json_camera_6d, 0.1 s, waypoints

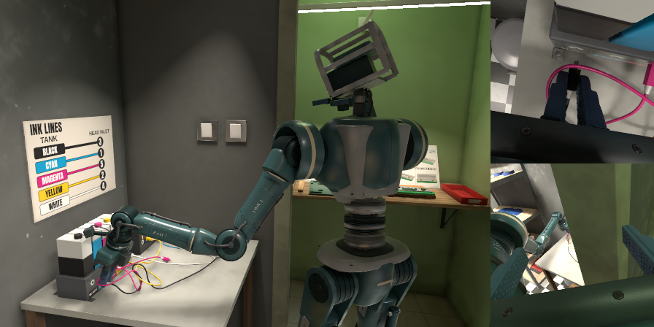R 323 -245 1367, -89 22 -41, -45 -17 88, 110. L -407 340 979, -36 90 24, 22 -16 96, 12. Base. Camera 570, 1 -98 -18
{"right": {"position": [0.323, -0.245, 1.367], "rotation": [-0.123, -0.962, -0.245, -0.446, -0.167, 0.880], "gripper": 0.110}, "left": {"position": [-0.407, 0.340, 0.979], "rotation": [-0.906, -0.400, 0.139, 0.219, -0.163, 0.962], "gripper": 0.012}, "base": [0.000, 0.000, 0.000]}

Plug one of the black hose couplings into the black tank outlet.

{"right": {"position": [0.323, -0.245, 1.367], "rotation": [-0.123, -0.962, -0.245, -0.446, -0.167, 0.879], "gripper": 0.110}, "left": {"position": [-0.415, 0.340, 0.979], "rotation": [-0.906, -0.400, 0.140, 0.220, -0.163, 0.962], "gripper": 0.000}, "base": [0.000, 0.001, 0.000]}
